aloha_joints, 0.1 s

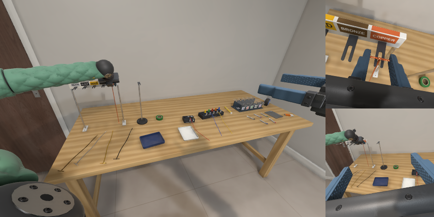R joints 53 24 -19 143 -113 70 19, 531 -5 532, 40 92 -7, 92 -39 5, 110. L joints 37 101 -34 113 -128 72 74, 644 795 349, 50 58 -65, 76 -66 0, 34. Torso joints 618. Camera 135 55 630, 73 48 -48, 55 -83 0
[0.654, 1.767, -0.590, 1.972, -2.227, 1.249, 1.284, 0.31, 0.921, 0.420, -0.333, 2.492, -1.970, 1.224, 0.336, 1.00, 0.618]

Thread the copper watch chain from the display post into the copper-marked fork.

[0.649, 1.762, -0.596, 1.966, -2.237, 1.240, 1.289, 0.00, 0.921, 0.420, -0.333, 2.493, -1.970, 1.224, 0.336, 1.00, 0.618]
